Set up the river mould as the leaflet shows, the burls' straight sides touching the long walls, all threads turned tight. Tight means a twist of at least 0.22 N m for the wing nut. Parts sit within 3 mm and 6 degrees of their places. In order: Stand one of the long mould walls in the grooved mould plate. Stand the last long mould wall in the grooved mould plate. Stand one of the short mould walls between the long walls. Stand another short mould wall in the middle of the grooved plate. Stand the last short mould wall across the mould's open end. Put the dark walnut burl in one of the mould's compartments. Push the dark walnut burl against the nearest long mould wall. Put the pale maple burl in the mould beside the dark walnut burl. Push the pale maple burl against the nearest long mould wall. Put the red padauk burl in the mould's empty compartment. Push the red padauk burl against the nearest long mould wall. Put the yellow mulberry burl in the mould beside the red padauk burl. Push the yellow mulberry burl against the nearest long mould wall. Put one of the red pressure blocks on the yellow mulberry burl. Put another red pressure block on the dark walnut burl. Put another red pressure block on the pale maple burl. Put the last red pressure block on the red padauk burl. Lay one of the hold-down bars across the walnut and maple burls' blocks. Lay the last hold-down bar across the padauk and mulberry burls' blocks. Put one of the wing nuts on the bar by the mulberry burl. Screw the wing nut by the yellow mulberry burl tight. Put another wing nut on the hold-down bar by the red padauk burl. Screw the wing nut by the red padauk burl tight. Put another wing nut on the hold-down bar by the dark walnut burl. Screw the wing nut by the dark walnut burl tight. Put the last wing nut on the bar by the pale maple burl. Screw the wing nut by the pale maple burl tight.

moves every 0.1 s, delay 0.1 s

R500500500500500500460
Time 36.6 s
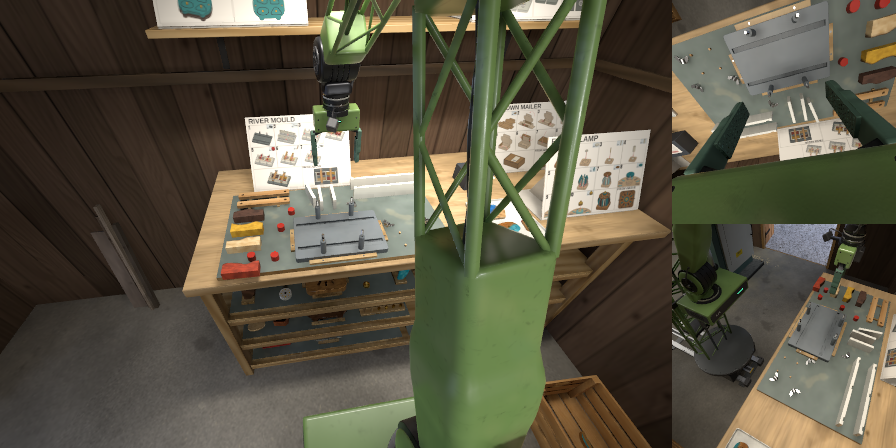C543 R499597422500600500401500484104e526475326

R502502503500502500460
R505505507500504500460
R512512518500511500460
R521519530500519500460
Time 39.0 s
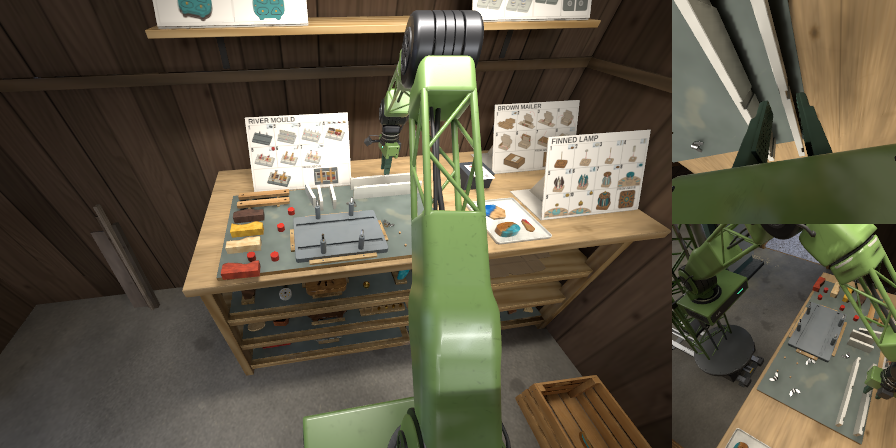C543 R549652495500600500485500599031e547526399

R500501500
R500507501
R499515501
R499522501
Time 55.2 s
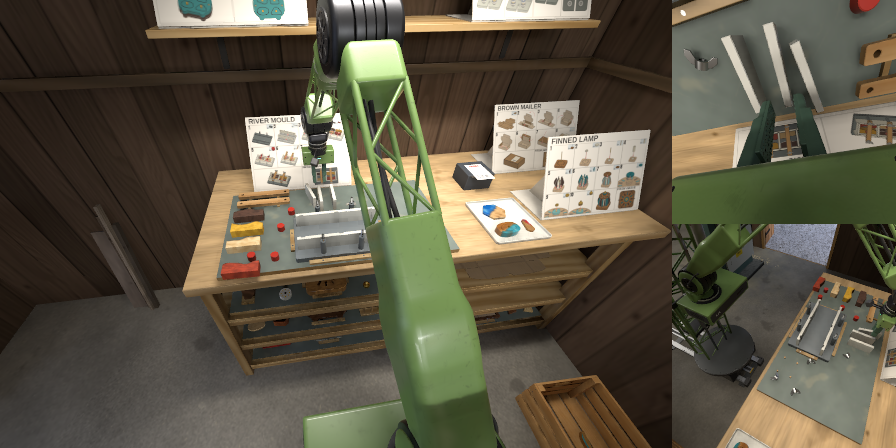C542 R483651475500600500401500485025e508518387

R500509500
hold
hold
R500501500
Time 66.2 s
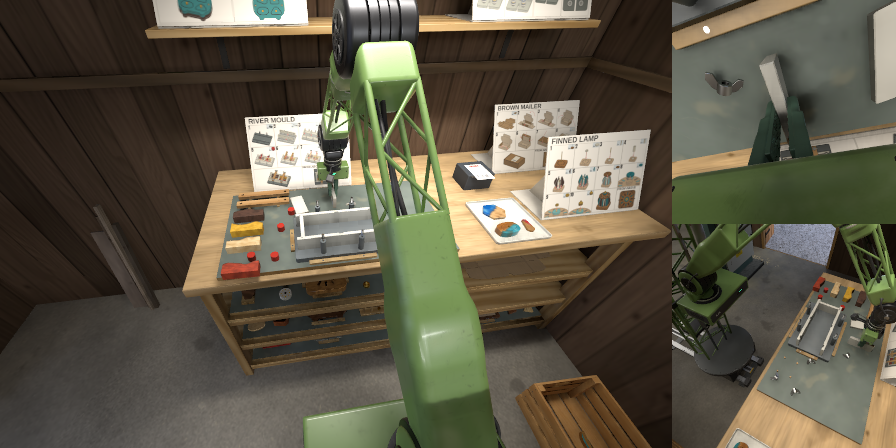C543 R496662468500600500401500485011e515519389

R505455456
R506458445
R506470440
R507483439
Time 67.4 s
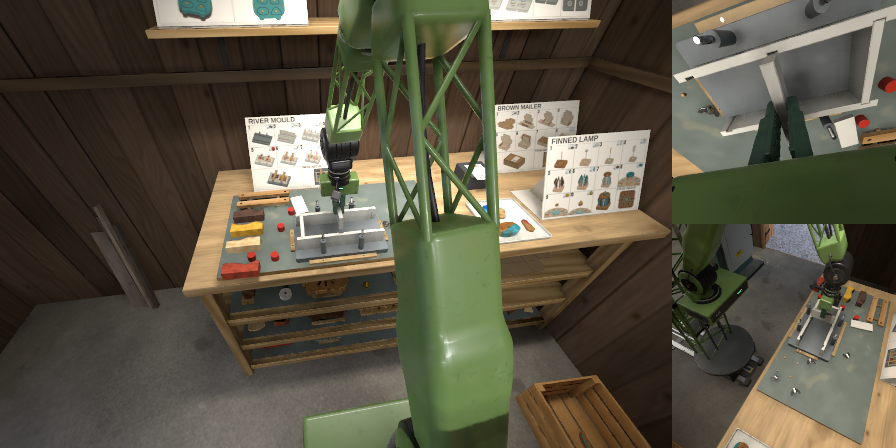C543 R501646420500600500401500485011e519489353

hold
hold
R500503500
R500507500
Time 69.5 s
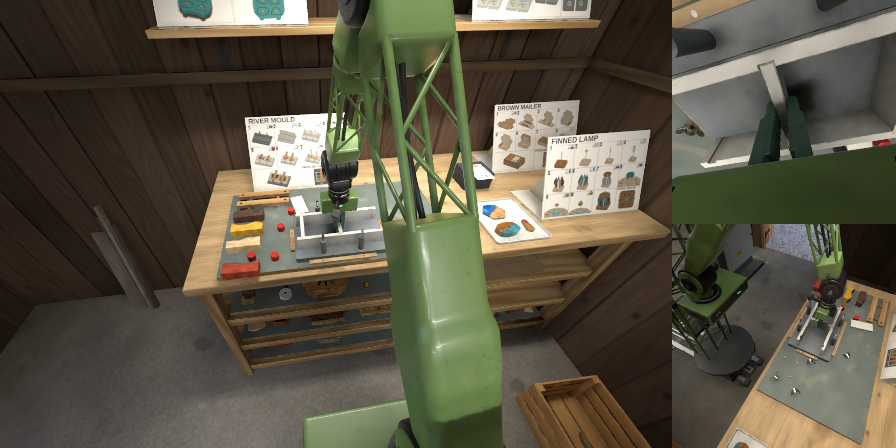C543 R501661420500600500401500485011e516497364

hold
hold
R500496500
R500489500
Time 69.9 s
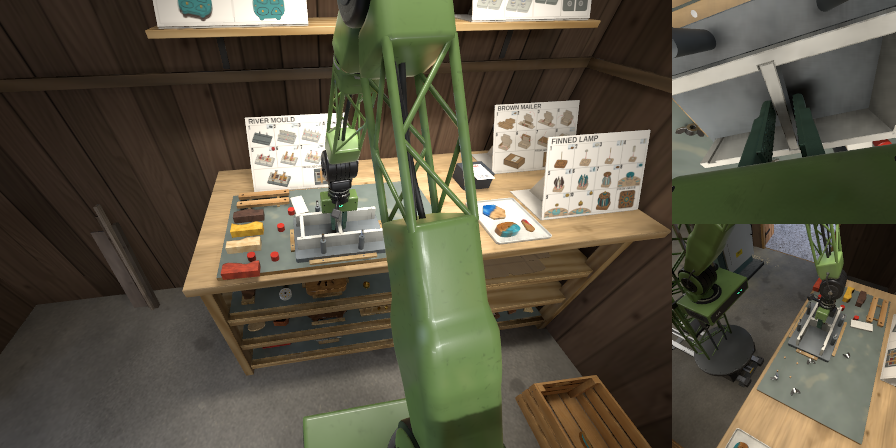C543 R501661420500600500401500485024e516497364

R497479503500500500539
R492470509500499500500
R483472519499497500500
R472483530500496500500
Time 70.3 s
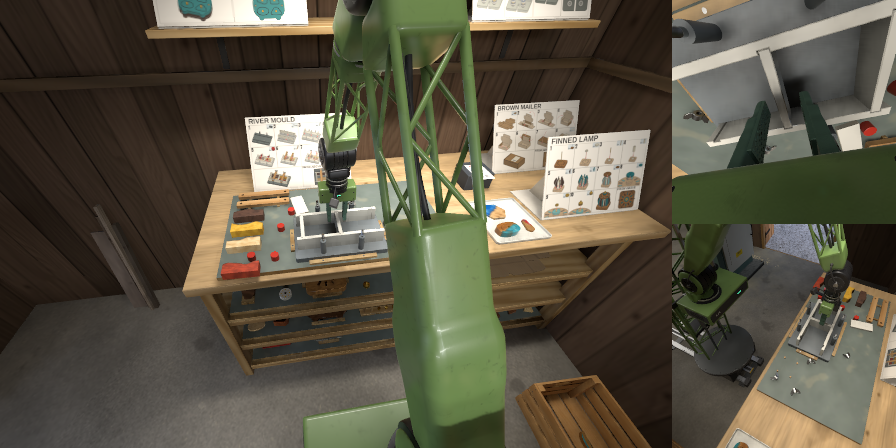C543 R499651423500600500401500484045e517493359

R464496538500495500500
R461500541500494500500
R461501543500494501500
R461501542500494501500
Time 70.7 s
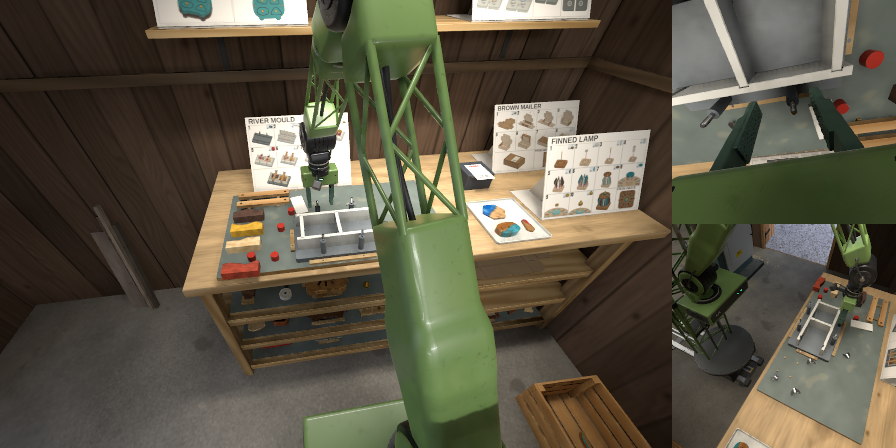C543 R484648439500600500403500476063e510498364

R462504541500494500500
R463510540501494500500
R470520534501496501500
R480529523501497501500
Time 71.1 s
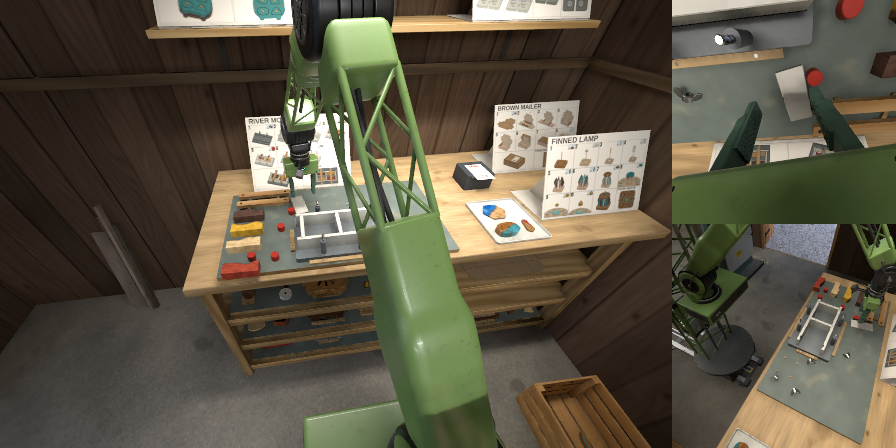C543 R468651456500600500405500468063e501509374

R489528512
R495520504
R500510500
hold
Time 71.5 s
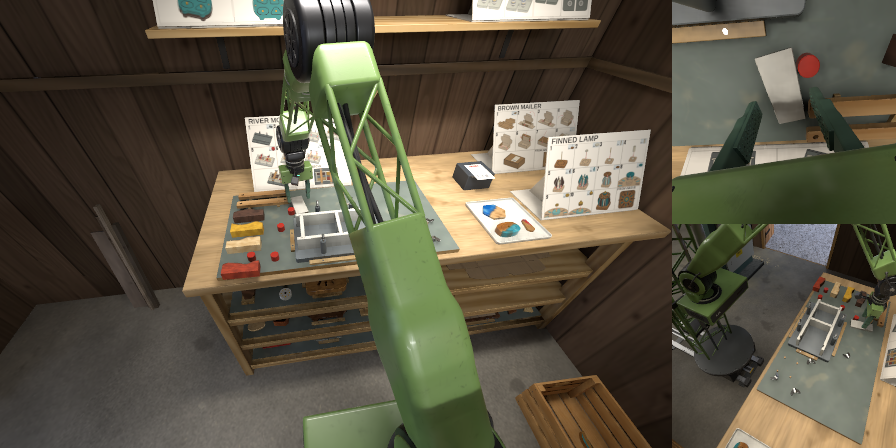C543 R464661461499600500406499466063e496518382

hold
hold
R500506500
R500513501
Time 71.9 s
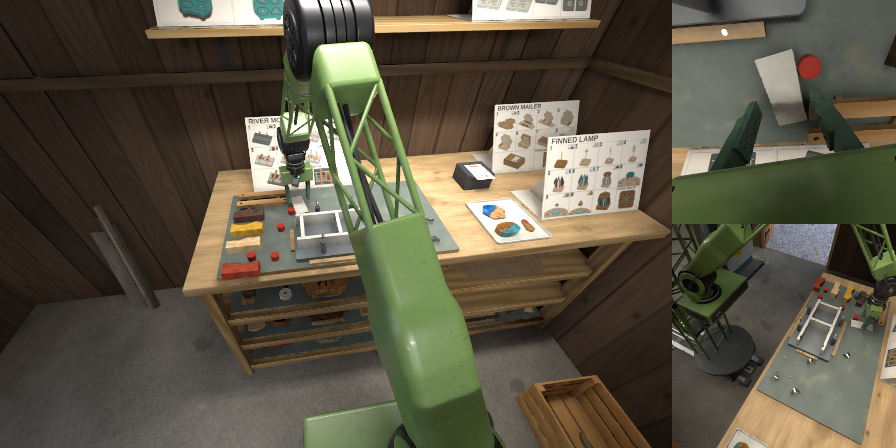C543 R464661461499600500406499466063e496518383

R499520501
R499521500
R500514500
hold
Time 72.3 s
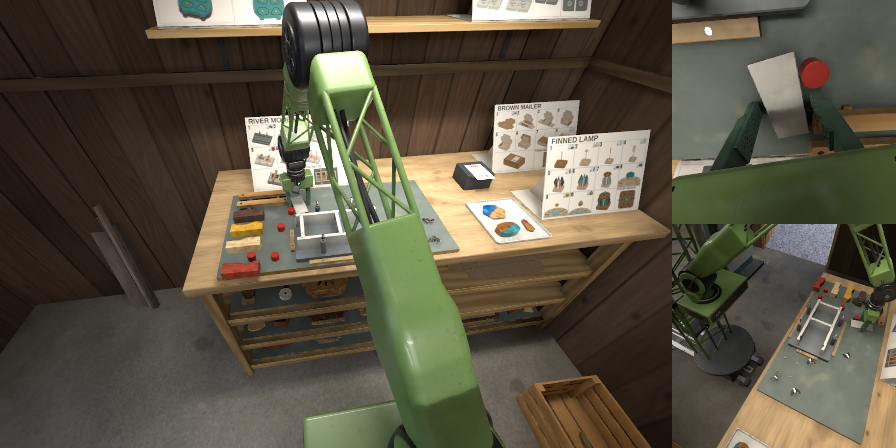C543 R464669461499600500406499466063e494522386

hold
R499501500500499500460
R500500500500499500460
R500500500500500500460
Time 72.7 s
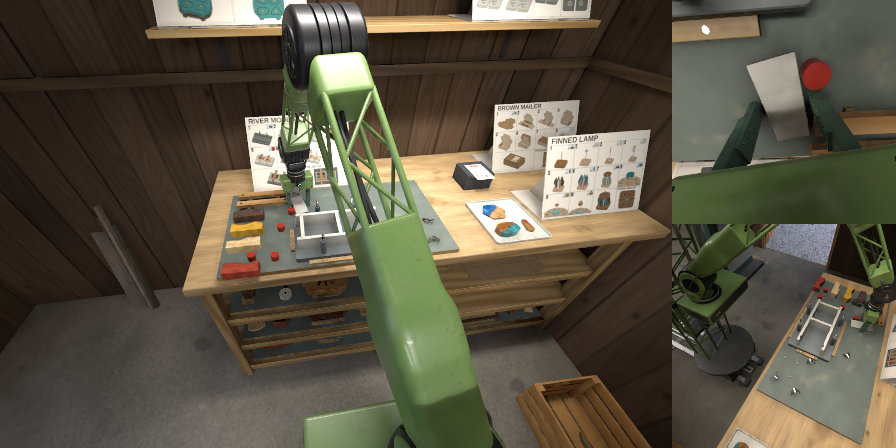C543 R464670461499600500406499466055e494523386

R500500500500501500460
R500500500500500500490
R500500500500500500490
R501498500500501500490
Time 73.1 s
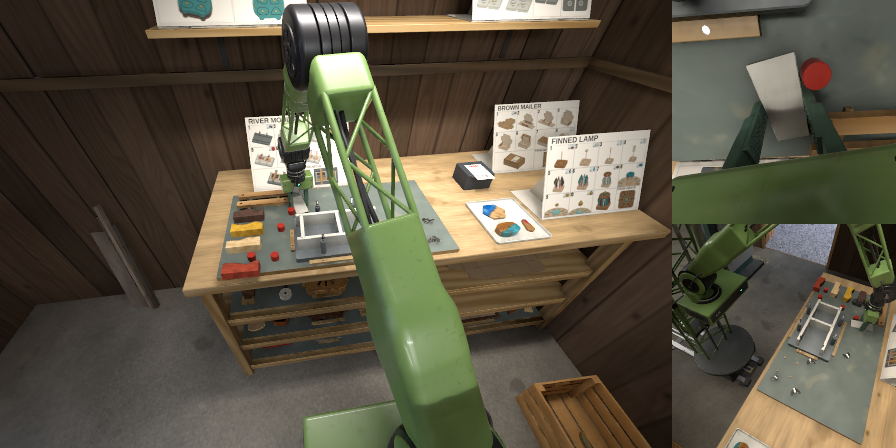C543 R464670461499600500406499466046e494523386

R507488504500504500500
R514478508500507500500
R523481512500511500500
R527493514499514499500
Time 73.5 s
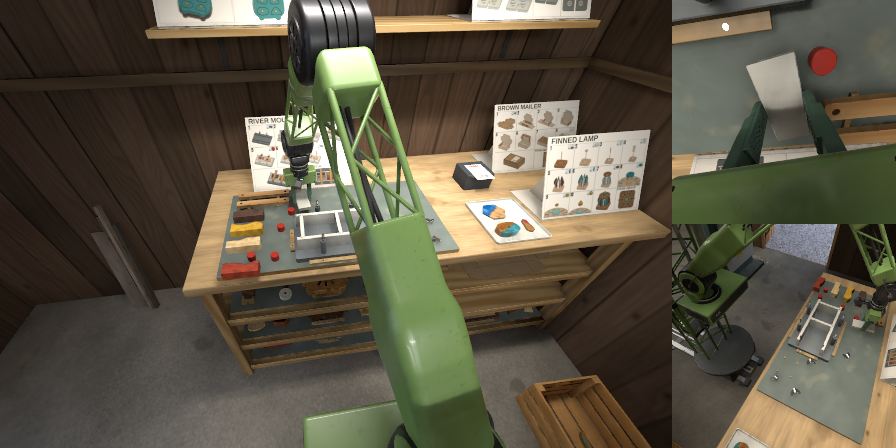C543 R468663463499600500404499473046e497520385

R519506510499510499500
R506512503
R500509500
R500503501501500500500
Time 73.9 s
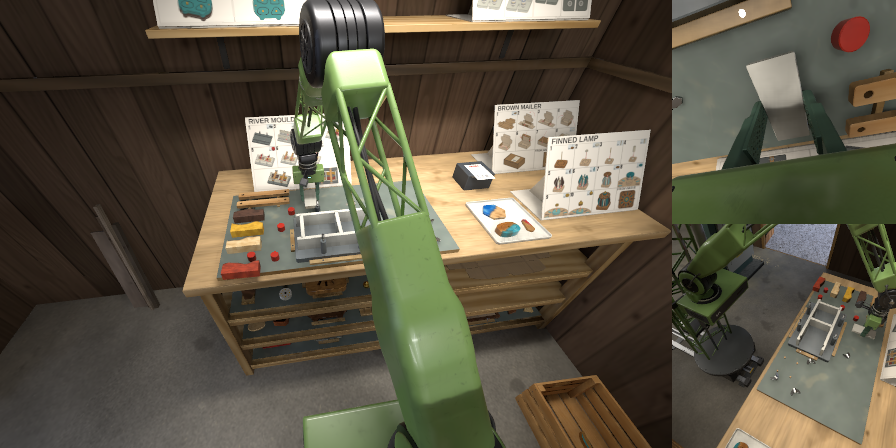C543 R474666466500600499401500484046e501522388

hold
hold
R500503500
R500507500
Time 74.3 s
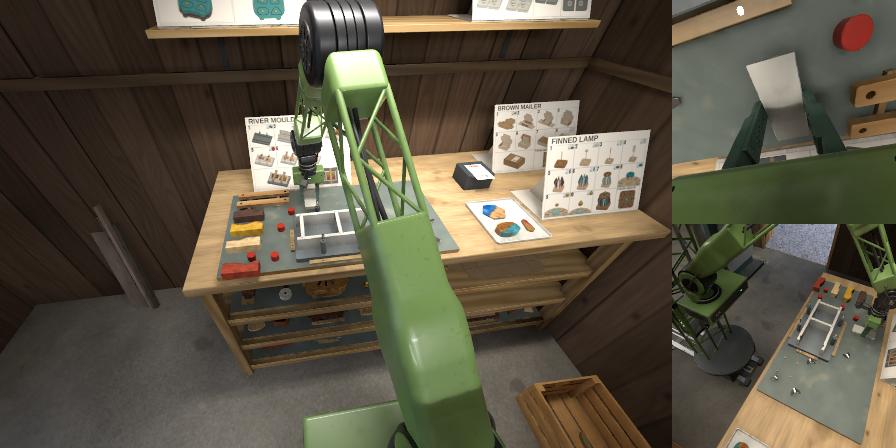C543 R474666466500600500401500484046e501522388

R499508500
R499507499
R500505499
R500504500
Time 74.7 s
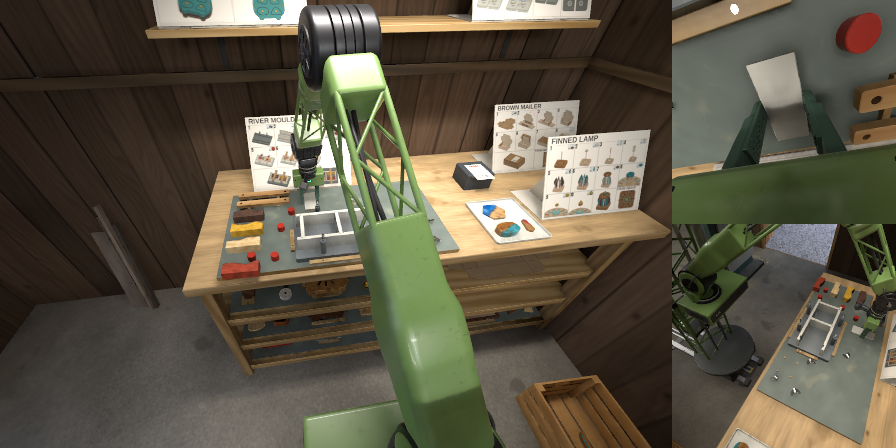C543 R474669466500600500401500484046e500524389

hold
hold
R500502500500500500515
hold
hold
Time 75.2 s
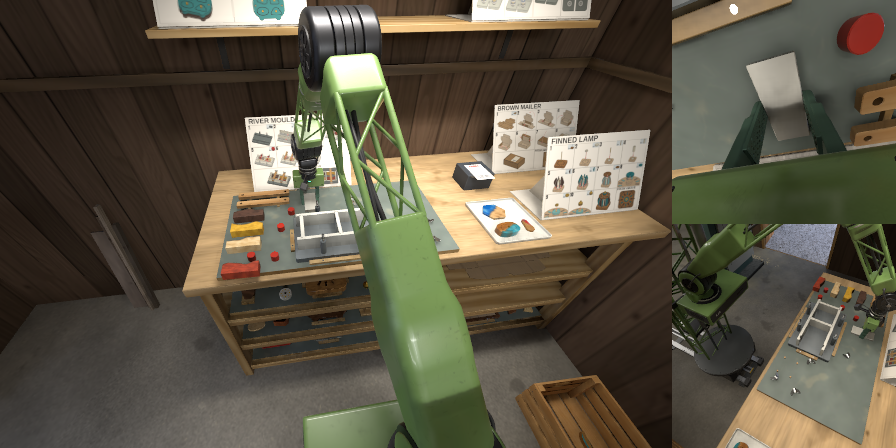C543 R474670466500600500401500484047e500524390

hold
R500497501
R500490501
R500485500
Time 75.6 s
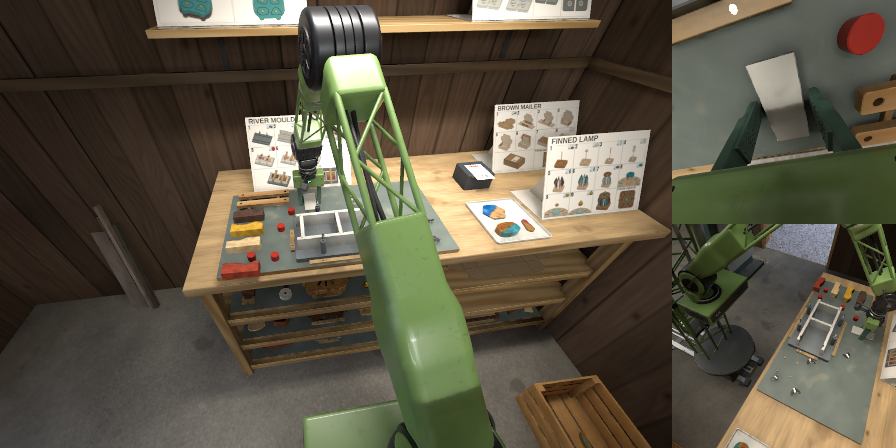C543 R474669466500600500401500484061e500524389

R500485499
R500483500498500500500
R500476502496500499500
R500478503491500498497
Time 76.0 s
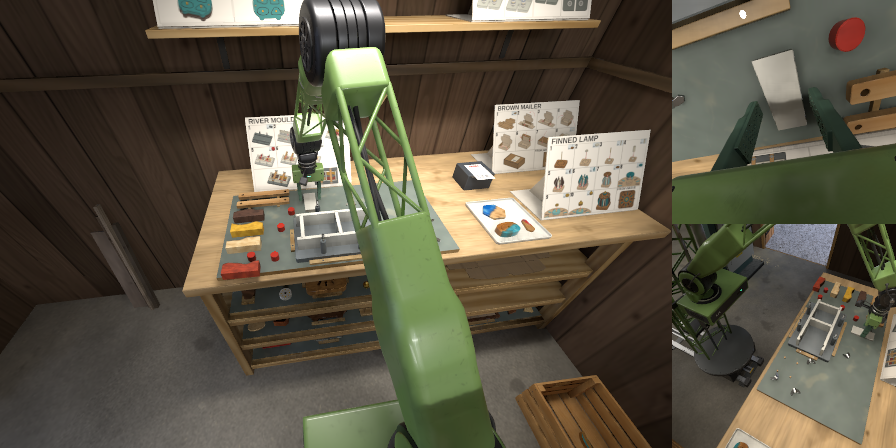C543 R474663466500600499401500484061e501521387

R500489505483501497497
R499498507476501496500
R499500508474500496500
R499498507475499497500
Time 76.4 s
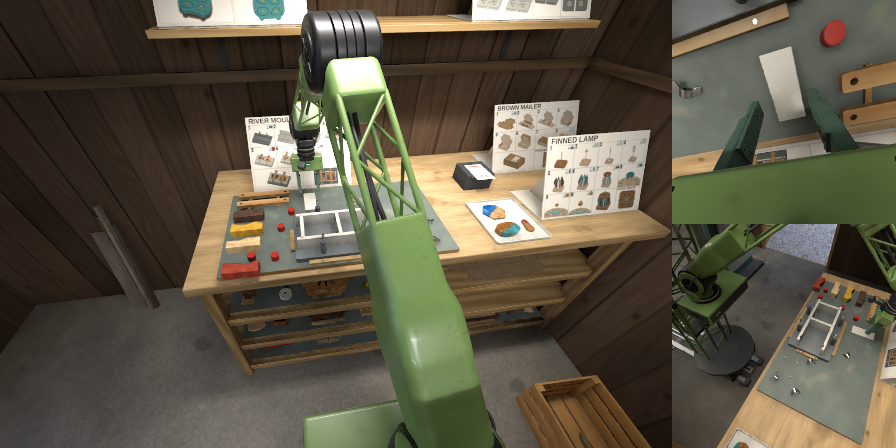C543 R474657468504597477401501485058e501528393

R500499505481499498500
R499502503488500499500
R499507500495500499500
R500514501
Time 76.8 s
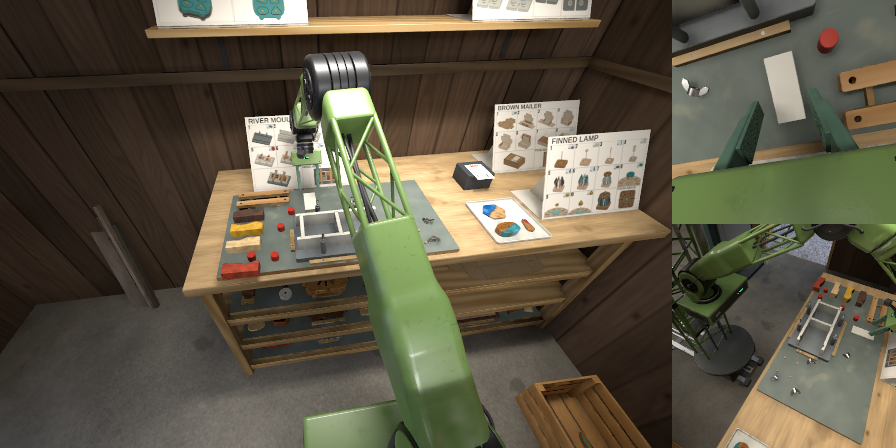C543 R473656471507587452401499485058e499544405

R500509499
hold
R500500500
hold
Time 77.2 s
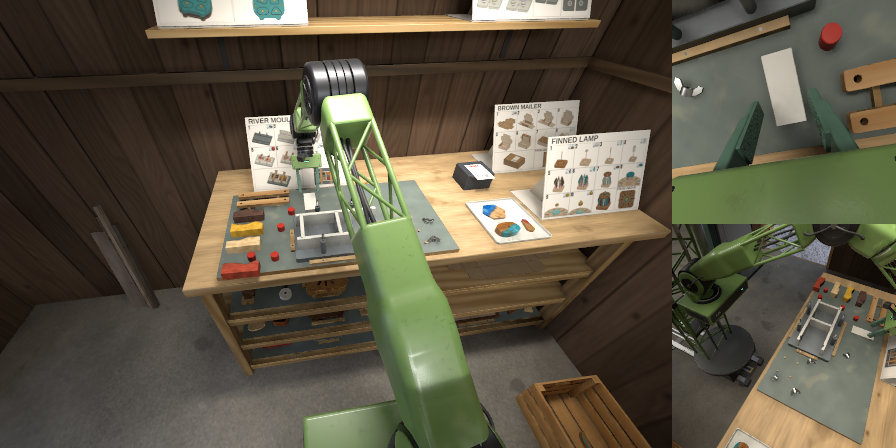C543 R473659471508587451401500484058e498547406

R500501500
hold
R500504500
R500510500
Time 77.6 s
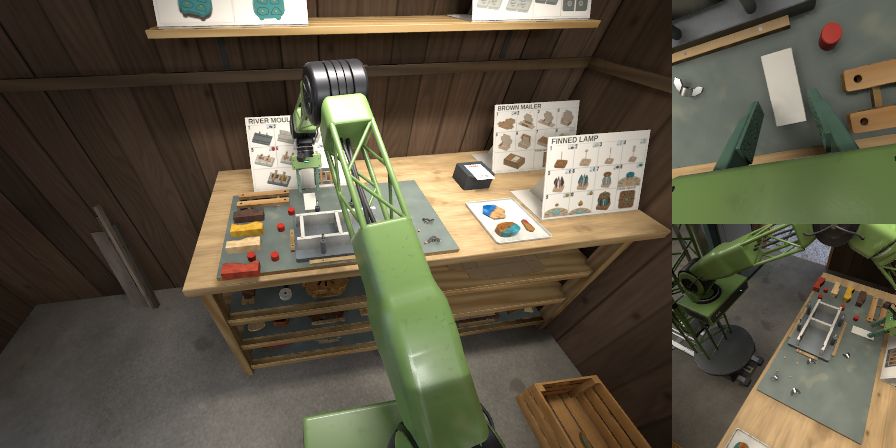C543 R473660471508587451401500484058e498547406

R500517500
R500521500
R500517501
R500508501
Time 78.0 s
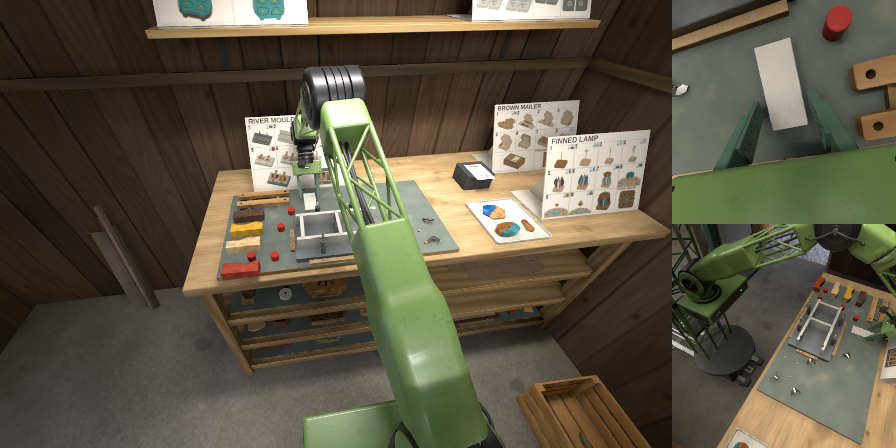C543 R473667470508587451401500484058e498550408

hold
R500500500500500500460
R499500500500500500460
R499500500500500500460
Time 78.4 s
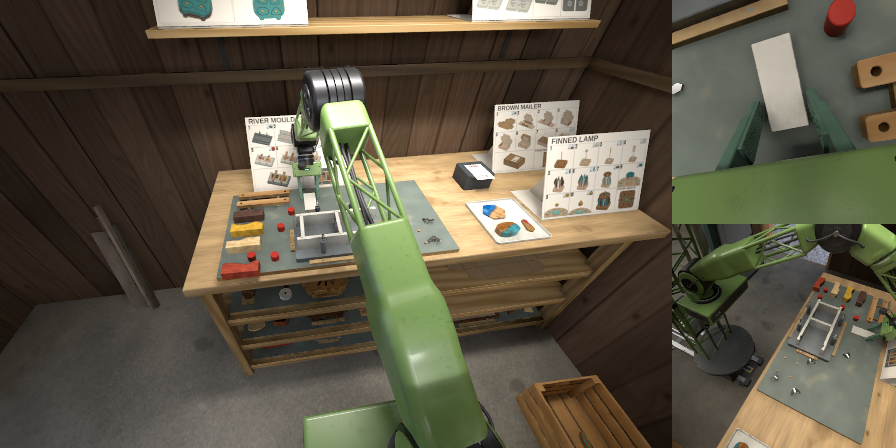C543 R473668471508587451401500484049e498551409

R500500500500500500460
R501500500500500500490
R500497500500500500490
R500493500500500501490
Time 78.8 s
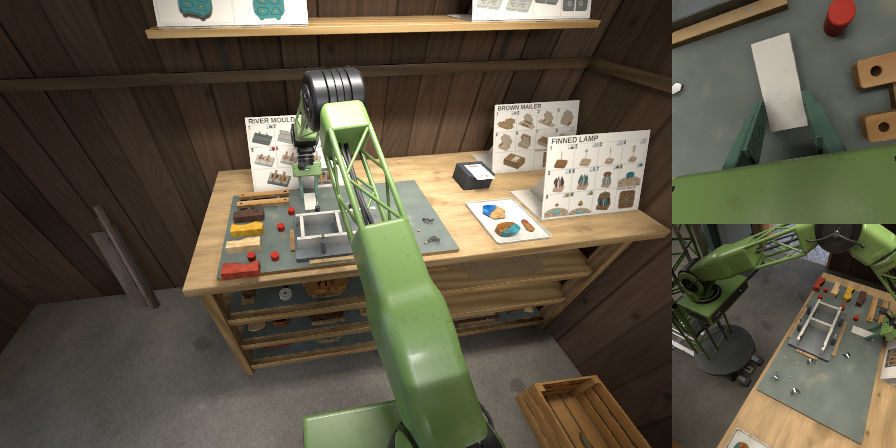C543 R473668471508587451401500484045e498551409

R498482499499498507500
R496468498498494515500
R494459497499490526500
R492459496500487535500
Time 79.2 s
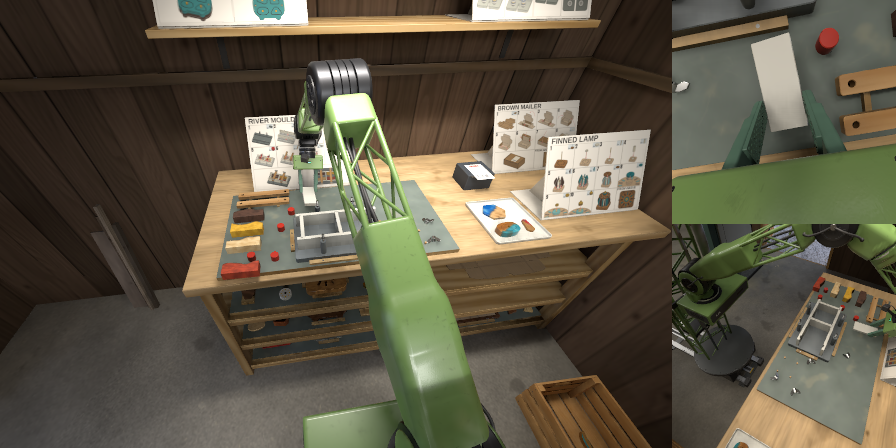C543 R472658470498586450404485478045e500547407

R490467496504487539500
R489479497508488539500
R490488498512490537500
R492494499515493534500
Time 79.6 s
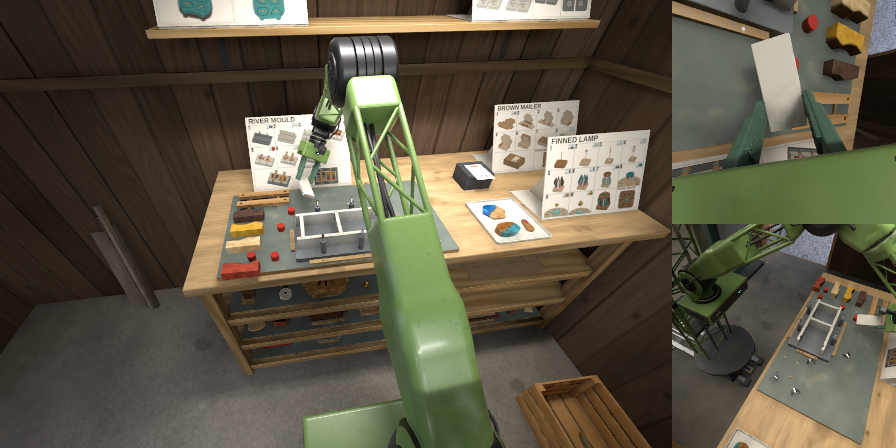C542 R468646469461579453431441458045e512536403

R493496499518495531500
R494497500521497527500
R494498501523499524500
R495497501524500520500
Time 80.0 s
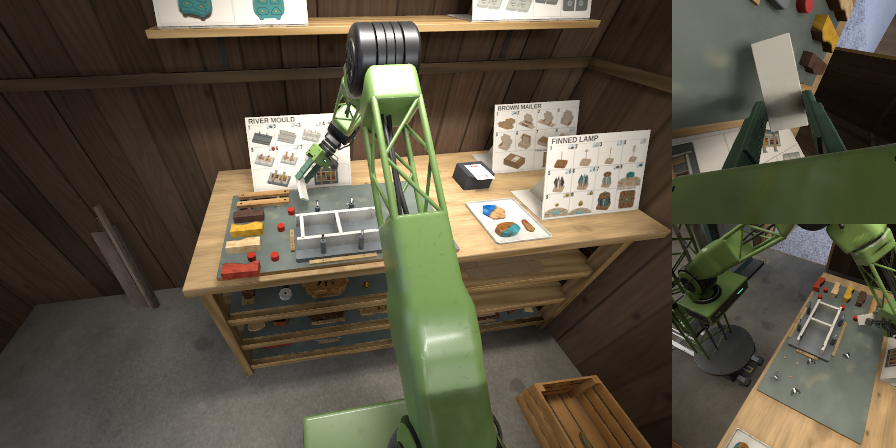C543 R464644469432566469464433436045e521530400

R496498502525502516500
R496499502525503513500
R497498502526504510500
R497499502526505507500
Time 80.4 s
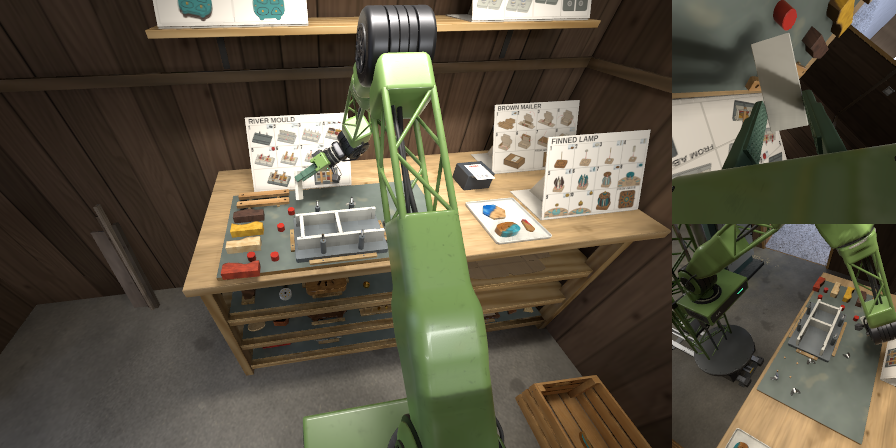C543 R462643469417556494475454415045e525524396

R499499502525506502500
R500499502525507499500
R500500502522507497500
R500500501516505497500
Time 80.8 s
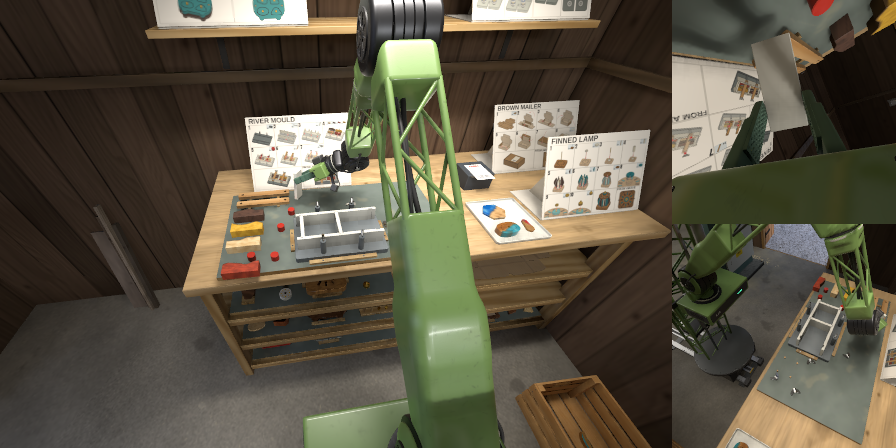C543 R462643471416550522468487406045e525518390

R500502500509503497500
R500510500504502498500
R499513500
R500508500
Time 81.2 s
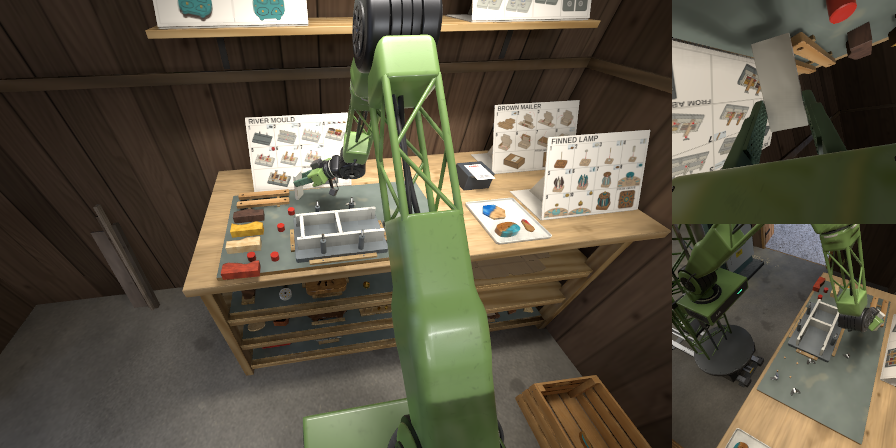C543 R462645471419550531464500407045e523516388

hold
hold
hold
R500504500
R499507500
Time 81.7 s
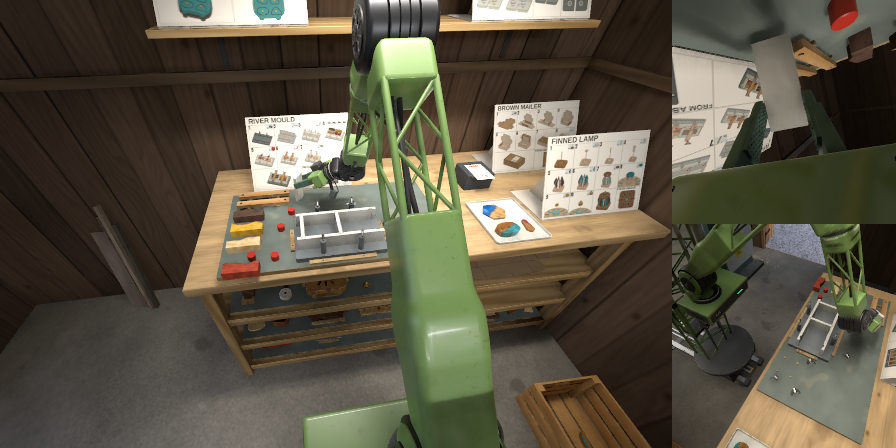C543 R462647471419550531464500407045e523517389

R499508500
R500506500
R500504500
R500503500
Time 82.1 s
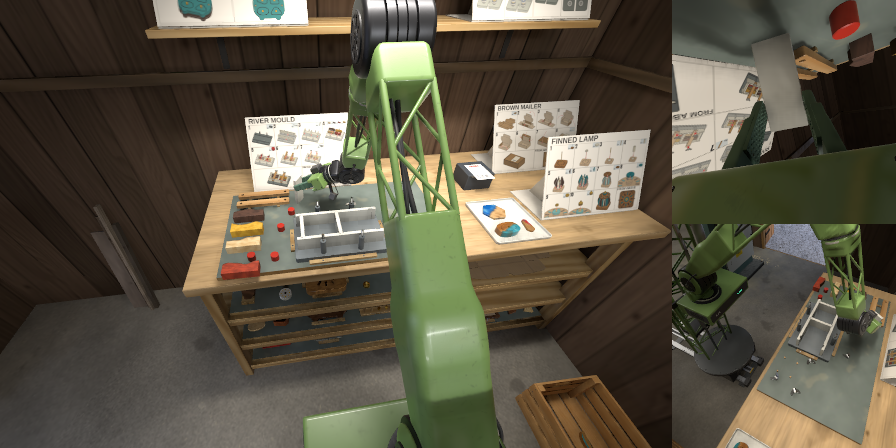C543 R462649471419550531464500407045e522519391

hold
hold
hold
R500500500500499500517
hold
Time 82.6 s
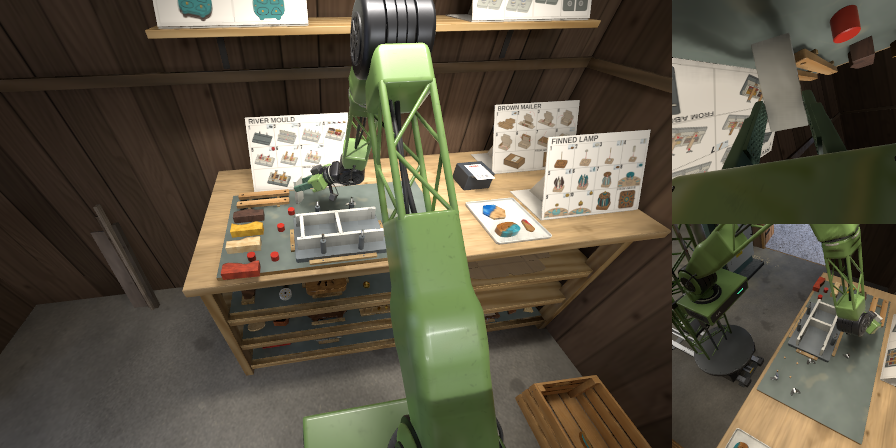C543 R462650471419550531464500407045e522520391

hold
hold
hold
hold
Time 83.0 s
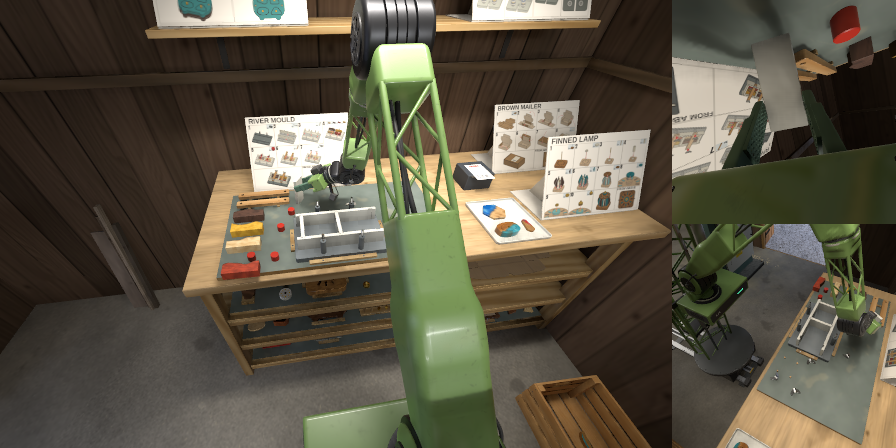C543 R462650471419550531465500406046e522520392

hold
hold
R502499499
R506497498
